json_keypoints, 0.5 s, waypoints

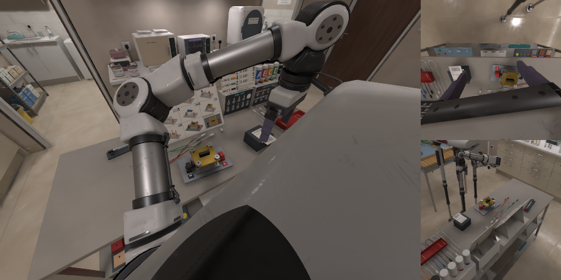R 331 -406 340, 0 0 -100, 0 100 0, 110. Base. Camera 230 -56 591, 53 -49 -69, -68 -73 0
{"arm": {"points": [331.2, -406.2, 459.9, 331.2, -471.4, 340.0, 331.2, -341.4, 339.8]}, "base": [0.0, 0.0, 0.000]}

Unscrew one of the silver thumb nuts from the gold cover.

{"arm": {"points": [331.2, -406.4, 460.1, 331.2, -471.4, 340.1, 331.2, -341.4, 340.0]}, "base": [50.9, -40.0, 0.000]}
